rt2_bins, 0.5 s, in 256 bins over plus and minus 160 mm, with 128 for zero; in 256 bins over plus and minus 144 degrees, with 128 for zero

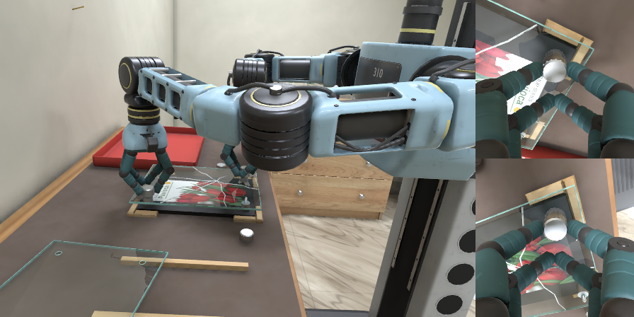R 365 -57 817, 0 0 -100, -94 35 0, 20, tips 18 -17 131, 19 19 131, -19 7 128, -19 -7 128. L 567 46 816, 0 -1 -100, 92 38 0, 18, tips 19 17 130, 19 -17 131, -19 -6 127, -19 6 127. Base. Camera 409 670 1118, -4 -94 -35, -100 2 7

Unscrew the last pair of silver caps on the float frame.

0 114 123 128 128 128 184 242 128 125 129 128 131 129 128 131 129 128 124 129 135 142 128 128 128 184 247 128 128 128 128 128 128 128 128 128 128 128 128 128 128 128
